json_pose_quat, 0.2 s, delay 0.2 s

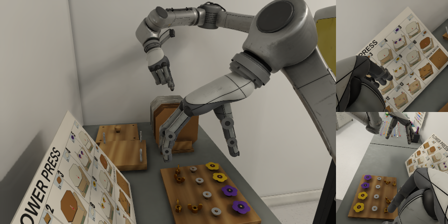R 548 -205 284, -44 1 -90, 14 99 -6, 8, tips 16 33 134, 17 67 136, 7 47 80, -11 43 71. L 519 217 257, 0 0 -100, -100 0 0, 104, tips 9 10 133, 25 -112 135, 6 -113 135, -11 -113 131. Base. Camera 599 571 454, -5 -94 -33, -100 5 2
{"right": {"position": [0.548, -0.205, 0.284], "rotation": [0.224, -0.073, -0.972, 0.013], "gripper": 0.008, "thumb": [0.016, 0.033, 0.134], "index": [0.017, 0.067, 0.136], "middle": [0.007, 0.047, 0.080], "ring": [-0.011, 0.043, 0.071]}, "left": {"position": [0.519, 0.217, 0.257], "rotation": [0.001, 0.707, -0.707, -0.001], "gripper": 0.104, "thumb": [0.009, 0.010, 0.133], "index": [0.025, -0.112, 0.135], "middle": [0.006, -0.113, 0.135], "ring": [-0.011, -0.113, 0.131]}, "base": [0.000, 0.000, 0.000]}

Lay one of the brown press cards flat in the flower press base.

{"right": {"position": [0.527, -0.222, 0.242], "rotation": [0.288, 0.046, -0.956, 0.019], "gripper": 0.001, "thumb": [0.016, 0.037, 0.133], "index": [0.017, 0.059, 0.134], "middle": [0.006, 0.047, 0.080]}, "left": {"position": [0.519, 0.218, 0.257]}}
